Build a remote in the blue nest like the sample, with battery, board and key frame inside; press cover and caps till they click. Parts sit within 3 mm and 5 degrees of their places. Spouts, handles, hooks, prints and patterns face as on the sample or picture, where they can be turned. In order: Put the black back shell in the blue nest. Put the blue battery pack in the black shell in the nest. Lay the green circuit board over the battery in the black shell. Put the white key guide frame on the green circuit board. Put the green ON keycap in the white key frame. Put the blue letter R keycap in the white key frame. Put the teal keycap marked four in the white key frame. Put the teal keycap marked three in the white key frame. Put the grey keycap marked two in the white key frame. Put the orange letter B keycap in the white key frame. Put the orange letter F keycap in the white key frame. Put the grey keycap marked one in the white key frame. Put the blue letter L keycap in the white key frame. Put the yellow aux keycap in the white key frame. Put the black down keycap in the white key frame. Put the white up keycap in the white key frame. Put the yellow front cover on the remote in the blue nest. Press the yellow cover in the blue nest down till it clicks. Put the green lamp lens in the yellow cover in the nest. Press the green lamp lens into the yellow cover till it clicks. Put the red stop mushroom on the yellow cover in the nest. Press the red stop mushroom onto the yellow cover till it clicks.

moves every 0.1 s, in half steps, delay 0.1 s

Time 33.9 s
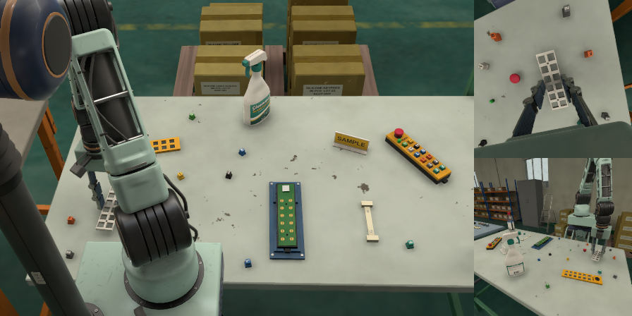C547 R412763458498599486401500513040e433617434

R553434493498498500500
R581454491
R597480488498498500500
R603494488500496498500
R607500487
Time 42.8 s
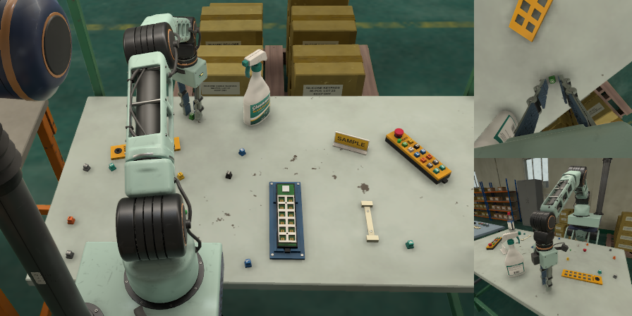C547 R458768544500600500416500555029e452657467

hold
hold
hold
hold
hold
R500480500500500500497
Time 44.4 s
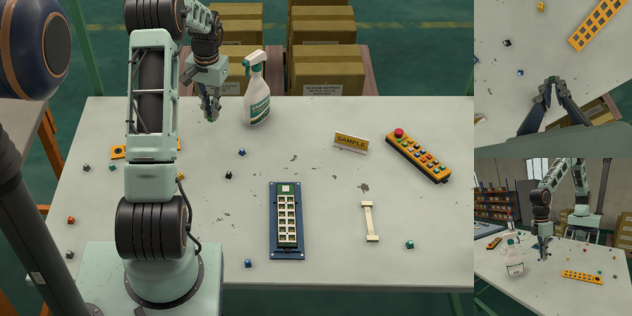C547 R475750520500600500408500539010e460628451

R568500408498482500500
R566500410498484500500
R564500410498484500500
R566500410498484500500
R566500410498484498500
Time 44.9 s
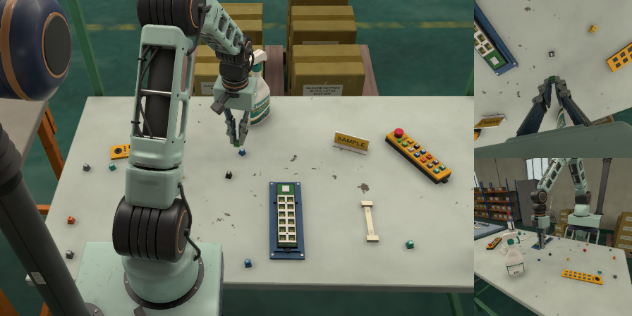C547 R493750495499600500403499525010e470617438

R564500410500484498500
R564500410500482500500
R566504410498484500500
R563514414498486500500
R545530435498490500500
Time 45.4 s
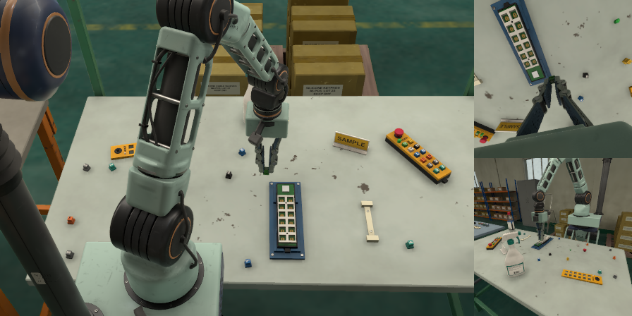C547 R511751470499600500400499509010e480611426

R529544460
R514542482
R505530493
R500516500500500498500
R500508502
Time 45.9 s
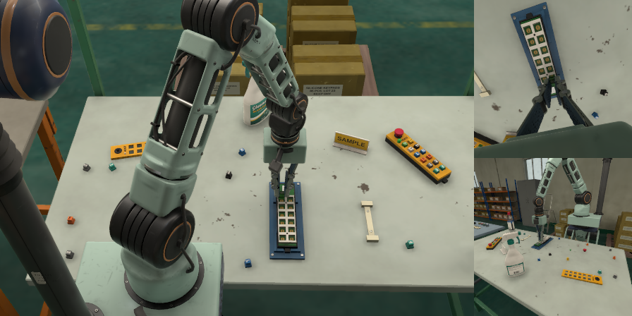C547 R518760460499600500400499505010e489614426

hold
hold
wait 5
R500502500
hold
R500504500500498500500
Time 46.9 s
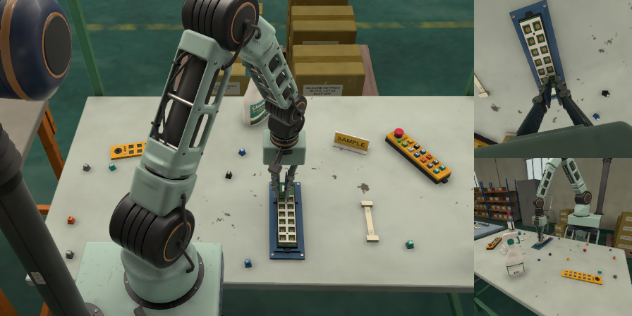C547 R518761460500600500400500505010e489615427

R500506500
R500508500
R500510500
hold
R500504500500500500505
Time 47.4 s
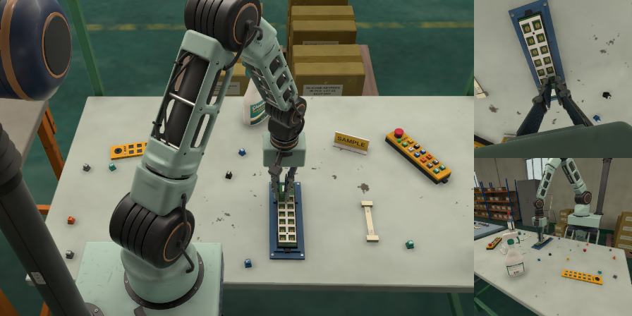C547 R518763460500600500400500504010e490616428

hold
hold
hold
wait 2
R500480500
R497462506500498500513
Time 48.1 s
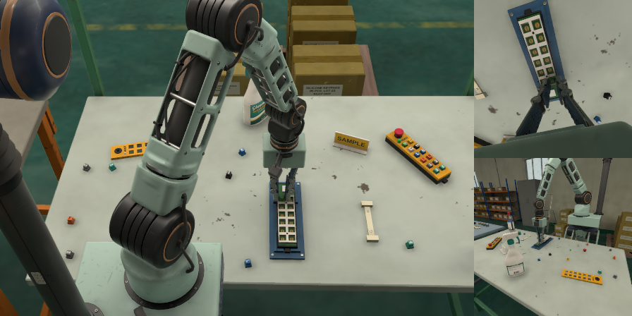C547 R518763460500600500400500504016e490616429

R484456529500488500500
R470464557500476500500
R457480581500464500500
R449492594500456500500
R447500596498454500500
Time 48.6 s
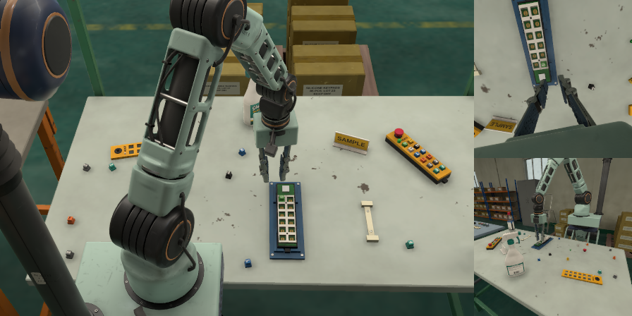C547 R513754469500600500400500491029e484613428

R445500597500454500500
R447502596502454500500
R449506594502454502500
R458522579500460502500
R468536561502468500500
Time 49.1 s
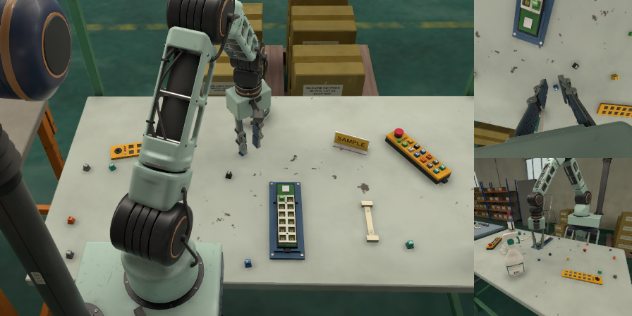C547 R498754498500600499416499446029e480621440

R480540533502482500500
R492534513502492500500
R498522502
R500510500
R502504500
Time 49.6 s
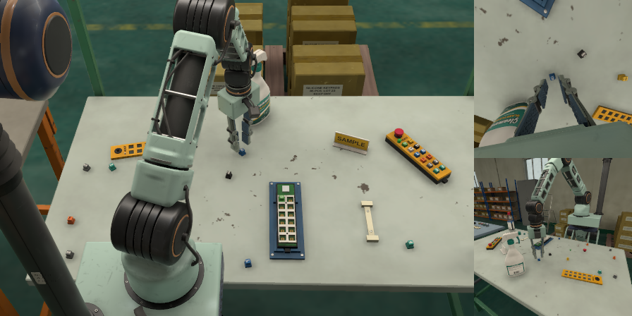C547 R493763506500600499426499433029e481629448

R502502500
hold
hold
hold
R500510500500502500500
R500520498500504500500
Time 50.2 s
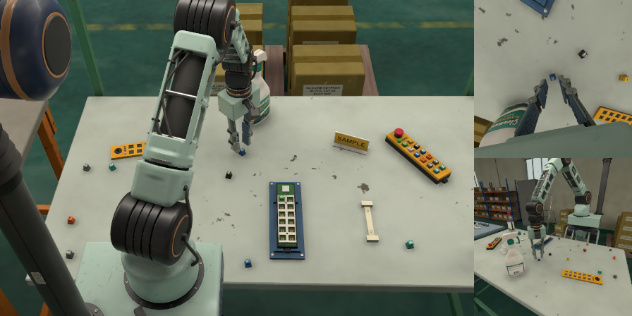C547 R493764506500600500426500433029e481629448

R500522500
R500516500
R500510500
R500506500
hold
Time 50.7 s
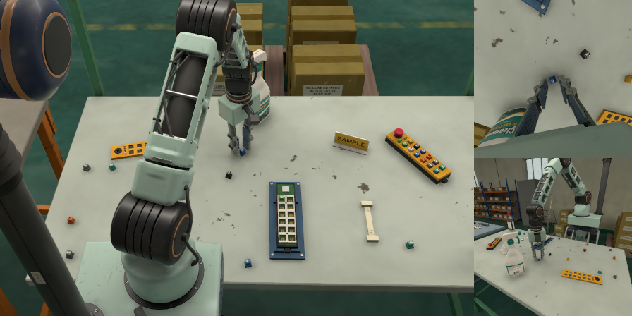C547 R493768506500600500425499434029e481632450

hold
R500500500500500500480
hold
hold
hold
